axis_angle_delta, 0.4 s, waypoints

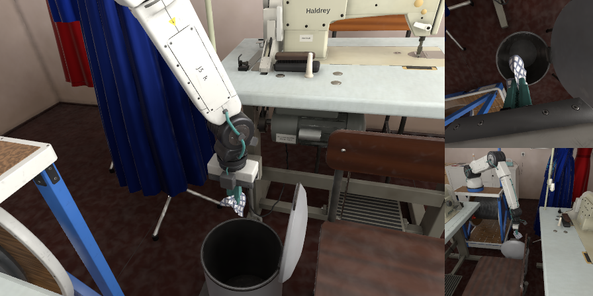R 593 471 554, -4 4 -100, 100 -4 -4, 4. Camera 792 -33 1085, -33 76 -56, 94 33 -9

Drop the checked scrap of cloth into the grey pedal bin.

position: -0.3 -0.8 -10.2; rotation: -0.62 -0.49 0.61 3.3; gripper: 0.0
